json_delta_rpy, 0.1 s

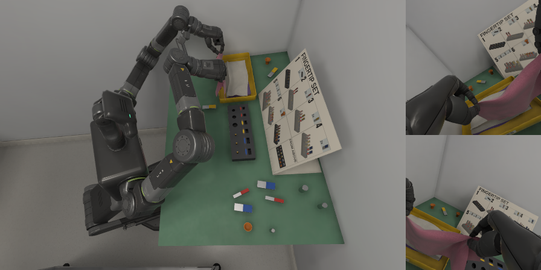R 571 103 225, 31 13 -94, 90 -36 25, 0, tips 15 42 124, 16 57 125, 7 45 63, -10 43 56, -22 41 51. L 638 272 192, 17 -19 -97, -92 33 -23, 0, tips 16 -40 123, 16 -55 124, 6 -45 62, -10 -43 56, -22 -42 51. Base. Camera 366 -441 846, 5 46 -89, 92 -38 -14

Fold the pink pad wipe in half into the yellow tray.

{"right": {"position": {"x": -8.7, "y": -7.1, "z": 5.2}, "rotation": {"roll": -0.5, "pitch": 0.4, "yaw": 0.3}}, "left": {"position": {"x": -8.6, "y": -8.6, "z": 0.7}, "rotation": {"roll": -1.6, "pitch": 1.2, "yaw": -0.2}}}
